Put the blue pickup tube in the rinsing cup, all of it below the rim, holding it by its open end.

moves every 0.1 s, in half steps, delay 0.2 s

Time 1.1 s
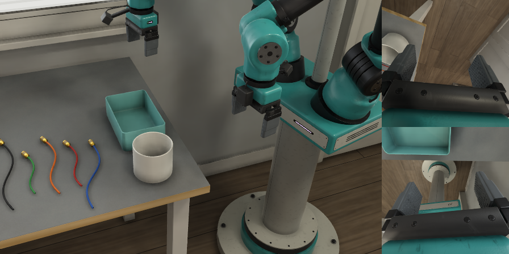C537 R474663558501600500445501583094 L546662465501600500556500417094

hold
L493504499501496502500
L479508499501488502490
L456516498504476503500
L431526497508462507484
L408538496511448508500
L392542495513440507490
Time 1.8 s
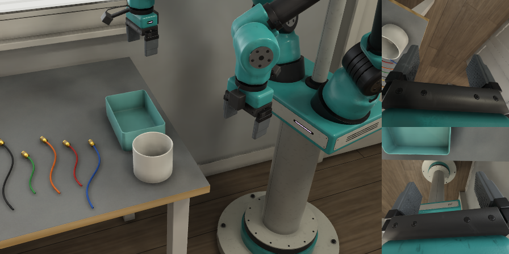C537 R474663558501600500445500583094 L539665464499600502566503425080

L384544497517436507500
L384544497517436507489
L385546494518438504500
L380546494520436503489
L380546494521436502500
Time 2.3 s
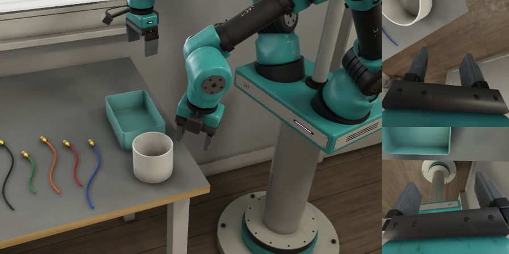C537 R474663558500600500445500583094 L509677463488599512596514475055

L383546495523438501490
L383546495525438501500
L383544495526436498492
L385548494526438498500
L391550493526444498497
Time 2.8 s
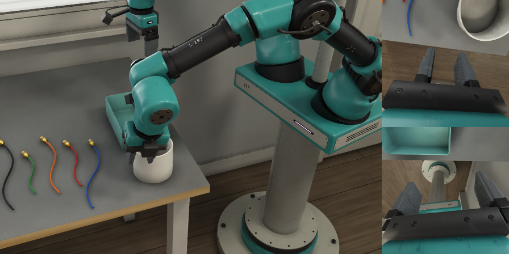C537 R474663558500600500445500583094 L477689461478595523592513537032

L402554494521456498500
L421558496512470498500
L437562496506482499500
L453558497
L470544498
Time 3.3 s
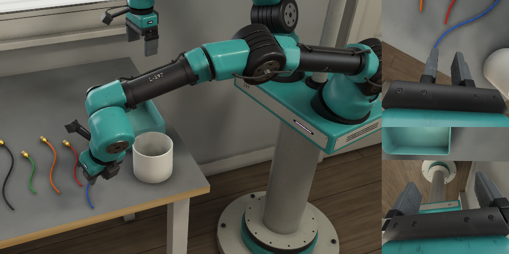C537 R474663558501600500445500583094 L451704459470591529569500572026

L481530498
L490516498
L495506498
hold
hold
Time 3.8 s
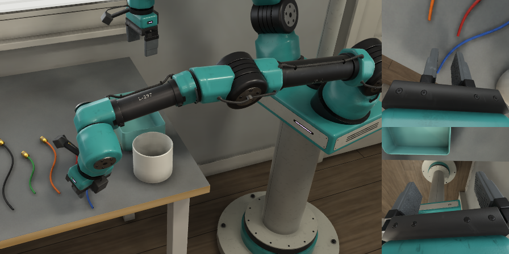C537 R474663558501600500445501583094 L444713459469591529568500573026

hold
L500502500
L501508497
L502510495
L502510495
L501510497
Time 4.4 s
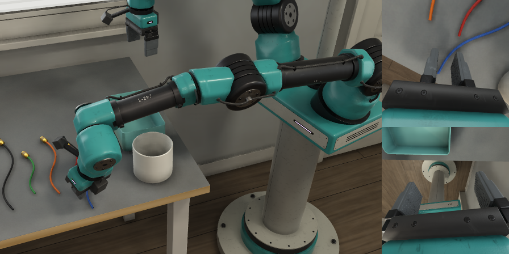C537 R474663558501600500445501583094 L444714458469591529568500573026

L500512500
L500512500
L500512500
L500512500
L500510500
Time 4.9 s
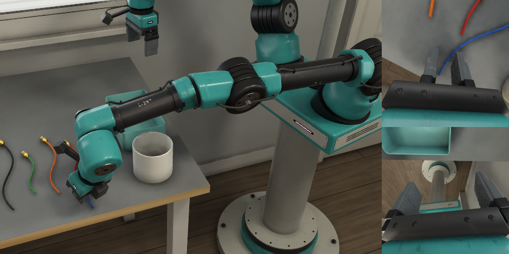C537 R474663558501600500445501583094 L445717458469591529568500573026

L500510500
L500512500
L500514500
L500500500
hold
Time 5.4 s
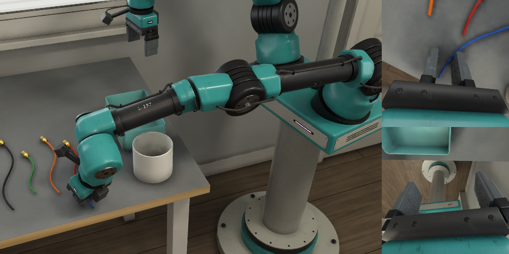C537 R474663558501600500445501583094 L445719458469591529568500573026

hold
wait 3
L500500500500500500474
hold
hold
hold
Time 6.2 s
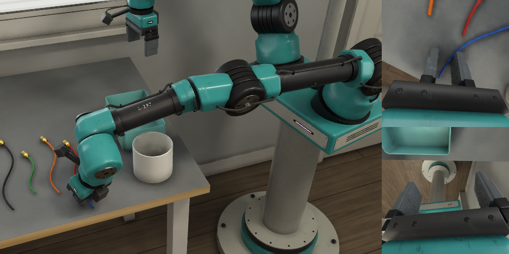C537 R474663558501600500445501583094 L445719458469591529568500573024

hold
hold
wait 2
L499490503
L500474509
L498452519497502499500
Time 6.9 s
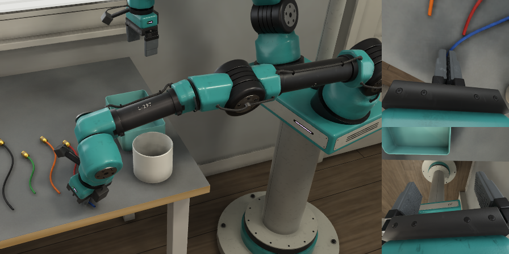C537 R474663558501600500445501583094 L445719458469591529568500573003

L497432529495504496500
L496418540493504495500
L496414549492502493500
L496416563491502491500
L495422573491504491500
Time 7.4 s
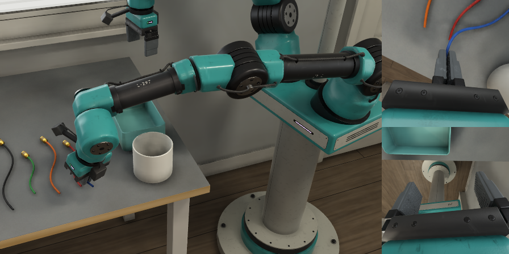C537 R474663558501600500445501583094 L444705464472592526570501572003

L495430577489504492500
L493438582488504490500
L491446592490504489500
L493456596490504489500
L493460596491504491500
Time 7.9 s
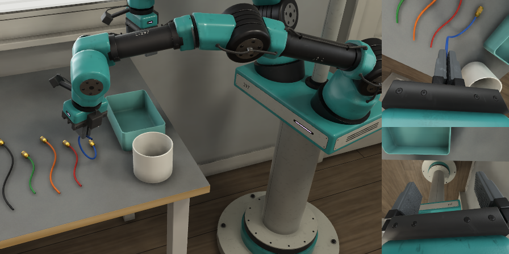C537 R474663558501600500445501583094 L442684483480596518572502569003

L491460597492502493500
L494454580491502496500
L494444559491502500500
L497430533492502506500
L499422516494502510500
